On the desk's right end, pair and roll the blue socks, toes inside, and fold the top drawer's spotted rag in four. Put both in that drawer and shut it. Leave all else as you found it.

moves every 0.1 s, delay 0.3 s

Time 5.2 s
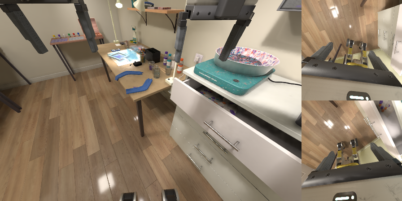C544 R532527317500600500600500507110e596484279 L451521315500600500600500508110e404480266

B500500562
R501500500 B500500557
B500500551
B500500545
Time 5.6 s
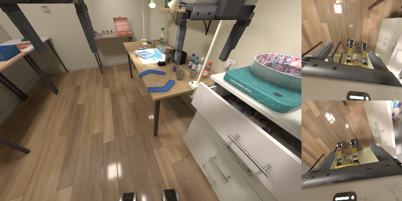C544 R532527317500600500600500507110e595484279 L451521315500600500600500508110e404480265

B500500538
B500500531
B500500524
R501500500 L501500501 B500500516
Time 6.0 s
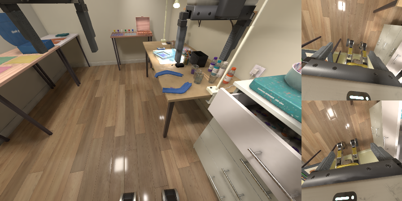C544 R532527317500600500600500507110e594484281 L451521316500600500600500508110e403480263

B500500508
B502500502
B508500500
B517500500
